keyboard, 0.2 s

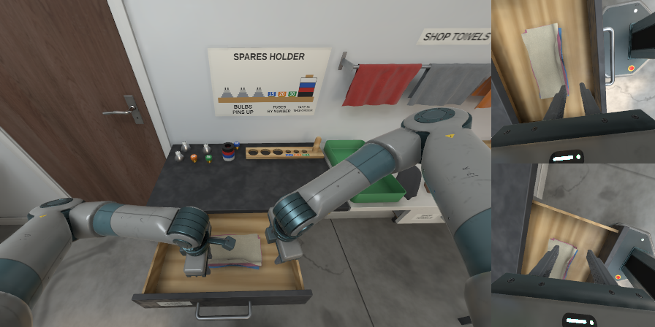R 94 599 263, -3 99 16, 20 16 -97, 70. L -121 634 226, 0 100 6, 1 6 -100, 34. Base. Head 0 42. Camera 1434, 0 67 74, 100 0 0

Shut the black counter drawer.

R> d29 r13 w5 k1 q5 L> d15 r7 s17 k3
